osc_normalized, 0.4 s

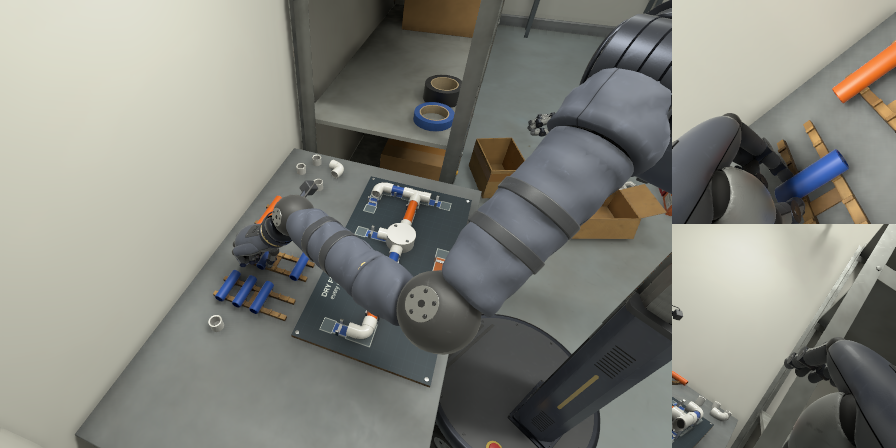R 259 -102 152, 61 61 -50, 36 35 86, 96, tips 15 -12 123, 21 106 124, 4 106 125, -13 107 122, -28 104 102. L 478 534 26, 0 0 -100, -86 -51 0, 6, tips 15 -31 124, 16 -60 126, 7 -44 69, -9 -40 60, -21 -39 55. Camera -36 718 700, 54 -41 -73, -61 -79 -1

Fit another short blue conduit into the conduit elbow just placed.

[0.000, 0.000, 0.000, 0.000, 0.000, 0.000, -1.00, 0.000, 0.000, 0.000, 0.000, 0.000, 0.000, 0.000, 0.000, 0.000, 0.000, 0.000, 0.000, 0.000, 0.000, 0.000, 0.003, -0.008, 0.089, 0.000, 0.000, 0.000, 1.00, 0.000, 0.000, 0.000, 0.000, 0.000, 0.000, 0.001, -0.001, -0.024, 0.000, -0.005, -0.013, -0.002, -0.007, -0.017]
